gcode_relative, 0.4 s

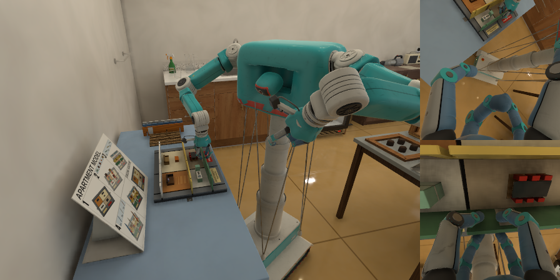R 338 -209 73, -10 -7 -99, -96 -26 11, 29, tips 0 -21 123, 21 0 123, 0 21 123, -21 0 123. L 462 302 396, -22 -61 -76, -25 -72 65, 72, tips 0 102 102, 33 0 123, 0 17 79, -33 0 123. Base. Camera 965 589 681, -57 -68 -46, -76 66 -2

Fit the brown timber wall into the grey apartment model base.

T1 G91 G1 X-0.8 Y-15.6 Z31.5 A-0.7 B-0.8 C-3.5 S29.4
T2 G91 G1 X0.0 Y0.0 Z0.0 A0.0 B0.0 C0.0 S71.7
